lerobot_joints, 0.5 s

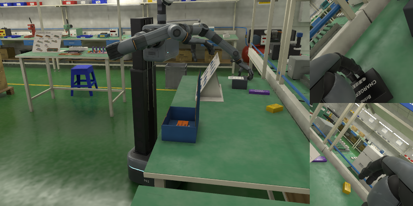R joints -32 77 47 142 101 -49 -5, 446 -268 1130, 29 23 -93, 71 59 37, 78, tips 17 -1 123, 28 93 125, 6 94 124, -17 94 121. L joints 43 86 -77 76 120 -18 -24, 548 577 799, 1 0 -100, -100 9 -1, 75, tips 17 -1 123, 28 -92 125, 6 -93 125, -17 -93 121. Torso joints 662. Base. Camera 919 -1720 1413, -45 82 -35, 88 47 -2
{"right_j1.pos": -31.7, "right_j2.pos": 76.6, "right_j3.pos": 47.1, "right_j4.pos": 141.9, "right_j5.pos": 101.3, "right_j6.pos": -48.7, "right_j7.pos": -4.7, "right_grip.pos": 81, "right_thumb_x.pos": 17.0, "right_thumb_y.pos": -0.7, "right_thumb_z.pos": 123.5, "right_index_x.pos": 27.8, "right_index_y.pos": 93.5, "right_index_z.pos": 125.0, "right_middle_x.pos": 5.6, "right_middle_y.pos": 94.2, "right_middle_z.pos": 124.1, "right_ring_x.pos": -16.8, "right_ring_y.pos": 93.8, "right_ring_z.pos": 121.0, "left_j1.pos": 43.0, "left_j2.pos": 86.0, "left_j3.pos": -77.4, "left_j4.pos": 75.8, "left_j5.pos": 119.7, "left_j6.pos": -18.5, "left_j7.pos": -24.3, "left_grip.pos": 78, "left_thumb_x.pos": 16.8, "left_thumb_y.pos": -1.2, "left_thumb_z.pos": 123.4, "left_index_x.pos": 27.7, "left_index_y.pos": -92.1, "left_index_z.pos": 124.8, "left_middle_x.pos": 5.6, "left_middle_y.pos": -92.9, "left_middle_z.pos": 125.0, "left_ring_x.pos": -16.7, "left_ring_y.pos": -92.6, "left_ring_z.pos": 121.1, "t1.pos": 661.5, "forward.pos": 0.0, "left.pos": 0.0, "turn_left.pos": 0.0}

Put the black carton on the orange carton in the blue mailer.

{"right_j1.pos": -31.7, "right_j2.pos": 76.6, "right_j3.pos": 47.1, "right_j4.pos": 141.9, "right_j5.pos": 101.3, "right_j6.pos": -48.7, "right_j7.pos": -4.7, "right_grip.pos": 81, "right_thumb_x.pos": 17.1, "right_thumb_y.pos": -0.6, "right_thumb_z.pos": 123.5, "right_index_x.pos": 27.9, "right_index_y.pos": 93.6, "right_index_z.pos": 124.9, "right_middle_x.pos": 5.6, "right_middle_y.pos": 94.2, "right_middle_z.pos": 124.2, "right_ring_x.pos": -16.7, "right_ring_y.pos": 93.8, "right_ring_z.pos": 121.1, "left_j1.pos": 43.1, "left_j2.pos": 86.1, "left_j3.pos": -77.5, "left_j4.pos": 75.9, "left_j5.pos": 119.5, "left_j6.pos": -18.4, "left_j7.pos": -24.1, "left_grip.pos": 62, "left_thumb_x.pos": 16.9, "left_thumb_y.pos": -10.2, "left_thumb_z.pos": 123.4, "left_index_x.pos": 27.4, "left_index_y.pos": -83.8, "left_index_z.pos": 124.8, "left_middle_x.pos": 5.6, "left_middle_y.pos": -85.1, "left_middle_z.pos": 124.5, "left_ring_x.pos": -16.4, "left_ring_y.pos": -84.3, "left_ring_z.pos": 121.1, "t1.pos": 661.5, "forward.pos": 0.0, "left.pos": 0.0, "turn_left.pos": 0.0}
